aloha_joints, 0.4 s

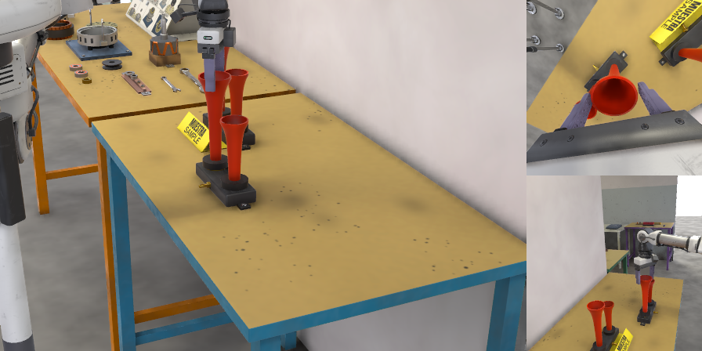R joints -41 114 87 86 66 94 -162, 783 -45 236, 0 -1 -100, 90 44 0, 81. Torso joints 641. Base. Camera -636 -1184 826, 74 53 -41, 58 -81 1
[-0.724, 1.990, 1.524, 1.496, 1.150, 1.634, -2.827, 0.74, 0.641, 0.000, 0.000, 0.000]

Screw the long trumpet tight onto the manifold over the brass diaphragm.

[-0.723, 1.991, 1.525, 1.493, 1.147, 1.634, -2.833, 0.60, 0.641, 0.000, 0.000, 0.000]
